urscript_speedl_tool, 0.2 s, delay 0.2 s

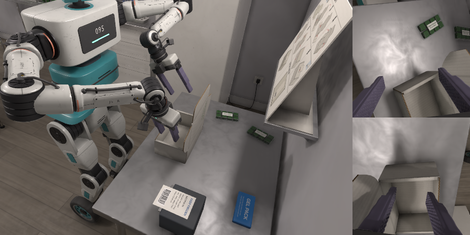R 3 607 632, 21 93 31, -81 -2 59, 56. L 48 584 893, 52 85 -9, 71 -49 -51, 100. Base. Camera 741, 3 64 77, 100 -5 0

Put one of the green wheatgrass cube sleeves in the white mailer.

speedl(in_tool([0.107, -0.076, -0.043, 0.40, 0.15, 1.33]), a=5) # right
rq_move(144) # right
speedl(in_tool([0.147, 0.070, 0.148, 0.18, -0.23, 1.10]), a=5) # left
rq_move(55) # left
set_base([0.000, 0.000, 0.00])
